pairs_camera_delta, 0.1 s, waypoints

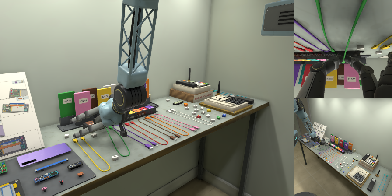R -179 107 910, -45 42 79, -83 12 -54, 1, tips 0 -11 176, 30 126 155, 0 13 178, -30 126 155. Base. Camera 1231, 0 -96 -29

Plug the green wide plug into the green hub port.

position x=+8 y=-8 z=-11 rotation rx=-15.0 ry=+1.4 rz=-12.6 grip=-1 thumb thumb_x=+0 thumb_y=+5 thumb_z=-1 middle middle_x=+0 middle_y=-9 middle_z=-3 ring ring_x=+0 ring_y=+0 ring_z=+0 | base forward=+0 left=+0 turn_left=+0.0
